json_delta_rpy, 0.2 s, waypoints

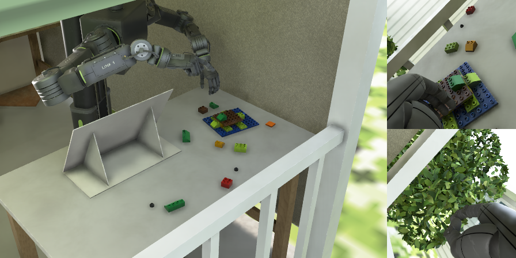R 472 -340 416, 48 13 -87, 84 22 50, 0, tips 28 65 79, 24 92 102, 5 34 54, -8 32 50, -18 31 46. L 384 145 116, -5 -1 -100, -76 64 3, 50, tips 13 -8 105, 17 -70 105, 3 -71 106, -10 -71 102, -24 -73 92. Base. Camera 807 -1604 1077, -22 81 -55, 96 27 0

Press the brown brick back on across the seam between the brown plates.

{"right": {"position": {"x": 0.2, "y": -0.2, "z": -0.3}, "rotation": {"roll": -0.2, "pitch": 0.5, "yaw": 0.4}, "thumb": {"thumb_x": 0.0, "thumb_y": -0.1, "thumb_z": 0.0}, "middle": {"middle_x": 0.0, "middle_y": 0.0, "middle_z": -0.1}, "ring": {"ring_x": 0.1, "ring_y": 0.0, "ring_z": 0.7}, "little": {"little_x": 0.1, "little_y": 0.0, "little_z": -0.1}}, "left": {"position": {"x": -8.0, "y": 5.4, "z": 1.9}, "rotation": {"roll": 0.5, "pitch": 0.0, "yaw": -0.4}, "grip": 0.63, "thumb": {"thumb_x": 0.1, "thumb_y": -0.2, "thumb_z": -0.1}, "index": {"index_x": 0.0, "index_y": -0.2, "index_z": 0.0}, "middle": {"middle_x": 0.0, "middle_y": 0.1, "middle_z": 0.0}, "ring": {"ring_x": 0.0, "ring_y": 0.1, "ring_z": 0.0}, "little": {"little_x": 0.1, "little_y": 0.2, "little_z": 0.0}}, "base": {"forward": -0.1, "left": 0.1, "turn_left": 0.0}}
